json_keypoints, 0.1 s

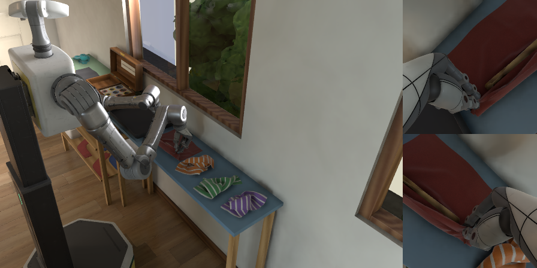R 549 -155 42, -42 -5 -91, 90 10 -42, 0, tips 19 51 131, 23 61 137, 6 52 133, -11 46 60. L 550 48 40, -42 4 -91, -90 9 42, 0, tips 17 -41 136, 26 -53 135, 7 -52 136, -11 -46 60. Base. Camera -284 -1373 1137, 52 65 -56, 79 -61 3
{"right": {"points": [599.2, -149.2, 150.3, 539.6, -155.7, 45.9, 557.6, -153.7, 37.4], "thumb": [18.8, 50.6, 131.1], "index": [23.4, 61.5, 136.9], "middle": [5.8, 51.9, 133.4], "ring": [-10.7, 46.3, 59.8]}, "left": {"points": [600.9, 42.2, 148.9, 541.3, 48.5, 44.4, 559.4, 46.6, 35.9], "thumb": [16.8, -41.4, 136.2], "index": [25.8, -53.5, 135.5], "middle": [7.1, -52.4, 136.0], "ring": [-10.7, -46.1, 60.4]}, "base": [0.0, 0.0, 0.000]}

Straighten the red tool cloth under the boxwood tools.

{"right": {"points": [601.2, -149.3, 148.8, 541.5, -155.8, 44.5, 559.5, -153.8, 36.0], "thumb": [21.7, 76.0, 117.2], "index": [21.0, 37.9, 126.8], "middle": [4.9, 38.7, 125.5], "ring": [-10.6, 45.6, 60.6]}, "left": {"points": [602.3, 42.0, 148.5, 542.6, 48.4, 44.1, 560.9, 46.5, 35.5], "thumb": [18.7, -57.4, 131.0], "index": [23.7, -47.0, 133.0], "middle": [6.5, -46.0, 132.8], "ring": [-10.7, -45.7, 60.5]}}
